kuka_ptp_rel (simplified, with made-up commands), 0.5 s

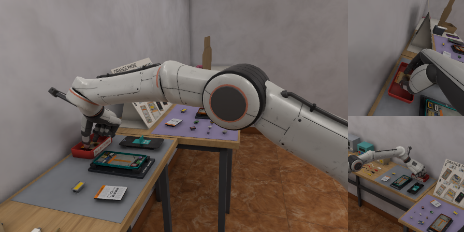R joints -10 58 42 -56 62 84, 955 58 34, 39 17 -91, 42 -91 1, 13, tips 22 44 176, 22 94 178, 9 64 88, -14 61 79, -31 60 72. Torso joints 357. Camera 199 419 409, 63 -69 -35, -75 -66 -5

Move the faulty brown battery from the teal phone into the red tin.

PTP_REL {A1 0.00, A2 0.24, A3 0.68, A4 -0.19, A5 -0.85, A6 1.00}
GRIP(0.0)
